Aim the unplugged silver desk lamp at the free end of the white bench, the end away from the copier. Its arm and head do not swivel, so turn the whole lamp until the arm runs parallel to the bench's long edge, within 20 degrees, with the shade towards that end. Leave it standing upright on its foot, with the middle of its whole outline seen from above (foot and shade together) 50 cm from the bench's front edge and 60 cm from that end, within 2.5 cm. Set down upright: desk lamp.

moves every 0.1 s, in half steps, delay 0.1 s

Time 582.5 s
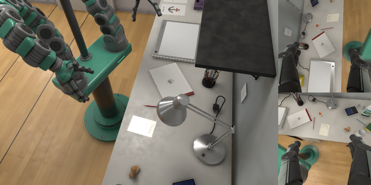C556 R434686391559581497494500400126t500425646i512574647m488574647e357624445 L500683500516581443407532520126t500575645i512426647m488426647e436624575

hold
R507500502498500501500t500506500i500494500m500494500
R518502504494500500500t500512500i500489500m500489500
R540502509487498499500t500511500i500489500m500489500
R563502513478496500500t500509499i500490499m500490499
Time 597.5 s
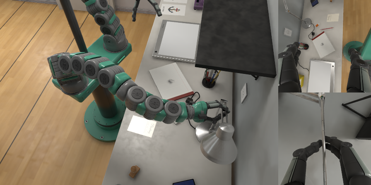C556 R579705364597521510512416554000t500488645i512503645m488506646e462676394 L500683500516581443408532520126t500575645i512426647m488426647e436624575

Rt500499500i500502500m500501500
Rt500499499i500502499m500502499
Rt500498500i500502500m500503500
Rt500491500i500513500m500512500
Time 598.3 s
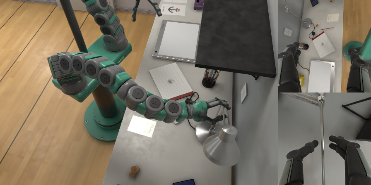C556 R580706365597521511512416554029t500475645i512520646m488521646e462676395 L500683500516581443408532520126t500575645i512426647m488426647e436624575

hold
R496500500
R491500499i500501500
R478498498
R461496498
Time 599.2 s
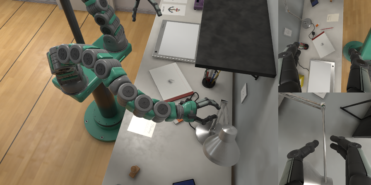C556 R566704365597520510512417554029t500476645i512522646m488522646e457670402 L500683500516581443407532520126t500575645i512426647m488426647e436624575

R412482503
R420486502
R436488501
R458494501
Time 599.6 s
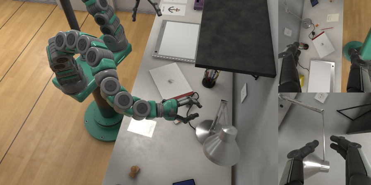C556 R547701365597520510512417554029t500476645i512522646m488522646e450663409 L500683500516581443407532520126t500575645i512426647m488426647e436624575

R477496502
hold
hold
hold
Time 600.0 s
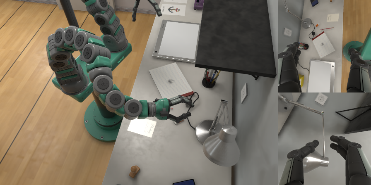C556 R541700365597521510512417554029t500476645i512522646m488522646e447661410 L500683500516581443407532520126t500575645i512426647m488426647e436624575

R500500500
hold
hold
hold
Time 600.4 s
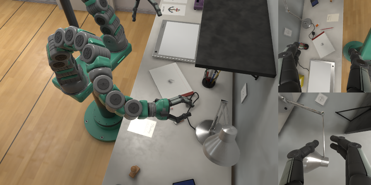C556 R541700365597521510512416554029t500476645i512522646m488522646e447661410 L500683500516581443408532520126t500575645i512426647m488426647e436624575

hold
hold
hold
hold
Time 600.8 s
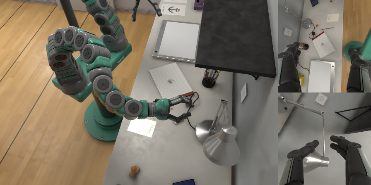C556 R541700365597521511512416554029t500476645i512522646m488522646e447661410 L500683500516581443408532520126t500575645i512426647m488426647e436624575

done
